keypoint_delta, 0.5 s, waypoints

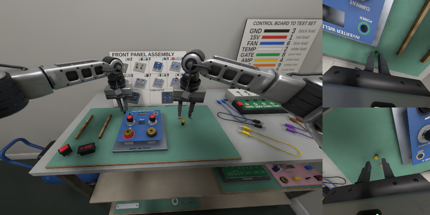R 99 295 349, 0 100 0, -99 0 11, 32. L -187 329 427, 0 100 0, -99 0 -14, 12. Base. Camera 375, 0 60 80, 100 0 0

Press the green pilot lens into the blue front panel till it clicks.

R500500500500500500500500500 L502474497505499500495499499
